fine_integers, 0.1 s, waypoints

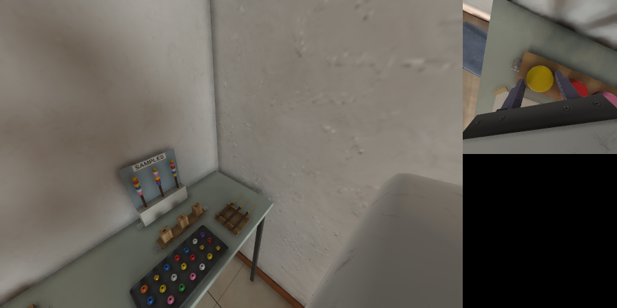R 570 592 45, 11 12 -99, 72 -69 0, 61. Base. Camera 241 -56 552, 67 -54 -51, -62 -78 0
56994,59230,4519,-28227,-11993,-2337,6087,0,0,0

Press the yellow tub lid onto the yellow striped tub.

55842,59036,7018,-28267,-11980,-2146,6087,3,26,0
